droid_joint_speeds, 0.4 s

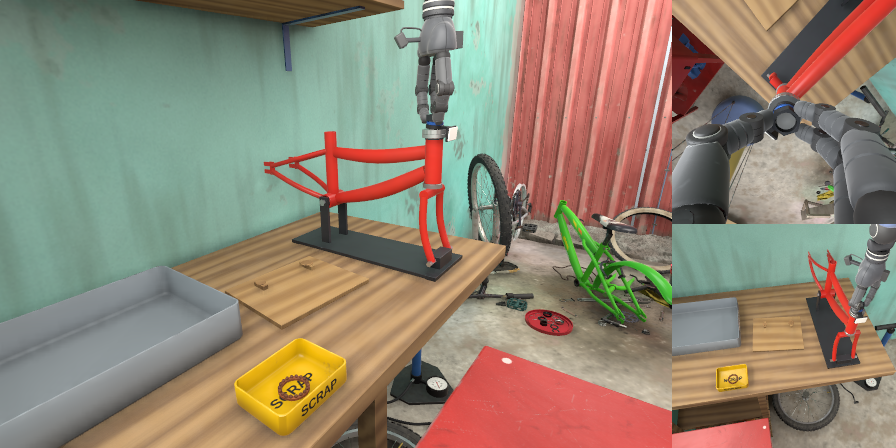R joints 126 35 -123 116 -68 22 -126, 686 -175 1128, -1 0 -100, 40 -92 0, 22, tips 0 -22 176, 15 21 177, -15 25 178. Torso joints 745. Base. Camera 587 672 1169, 35 -88 -32, -94 -35 -4

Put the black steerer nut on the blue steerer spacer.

[-0.09, 0.05, 0.14, -0.01, -0.12, -0.03, 1.79, 0.95, 0.000, 0.000, 0.000, 0.000, 0.000, 0.000, 0.000, 0.000, 0.000, -0.001, 0.000, 0.000, 0.000]
